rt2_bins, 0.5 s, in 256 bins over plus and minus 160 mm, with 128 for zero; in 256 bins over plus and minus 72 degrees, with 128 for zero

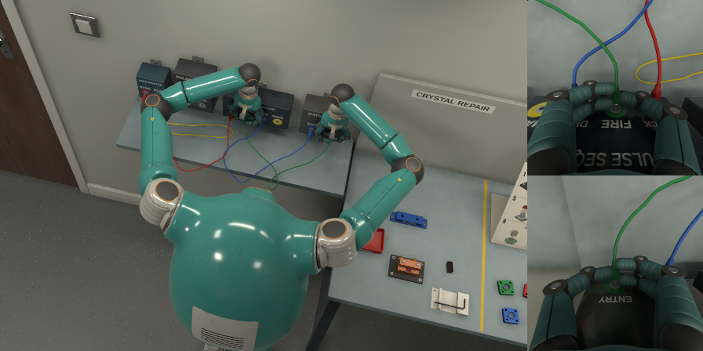R 497 -173 89, 0 1 -100, -4 100 1, 3, tips 0 -11 129, 12 8 130, -12 10 130. L 497 116 89, 0 0 -100, 4 100 0, 3, tips 0 12 129, 12 -7 130, -12 -9 130. Base. Camera -662 -122 1650, 52 7 -85, 23 -97 6

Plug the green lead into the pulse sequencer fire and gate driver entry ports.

0 122 129 127 128 128 128 255 128 128 128 128 128 128 128 128 128 122 128 127 128 129 127 255 128 128 128 128 128 128 128 128 128 129 128 128
